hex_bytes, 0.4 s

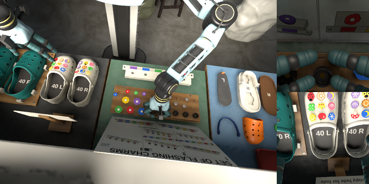R -353 470 328, 0 100 0, 99 0 -15, 112, tips 19 -66 131, 19 66 131, -19 66 131, -19 -66 131. L 125 680 139, -4 94 -34, -99 0 11, 10, tips 19 13 108, 19 -13 108, -19 -17 109, -19 17 109. Base. Camera 710, 6 93 35, 100 -6 0

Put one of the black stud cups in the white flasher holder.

7FC8048018008008000008008008008008008008008008008008008007F08516D0800800800F168007F480080081E7F48008227F18007EC7F9800800800
